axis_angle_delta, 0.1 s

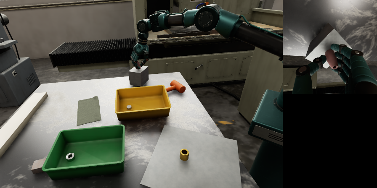R 849 90 860, 21 8 -97, 48 86 17, 20, tips 0 -18 143, 35 10 144, 12 21 147, -12 20 147, -35 11 144. Camera 126 871 1265, 58 -63 -51, -76 -65 -6

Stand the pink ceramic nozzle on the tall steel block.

position: 0.1 0.0 -0.2; rotation: -0.06 0.23 0.97 0.1; gripper: 0.5; thumb: 0.0 1.5 -0.7; index: 0.0 0.1 0.0; middle: 0.0 -1.5 -0.5; ring: 0.0 -1.5 -0.5; little: 0.0 0.1 0.0
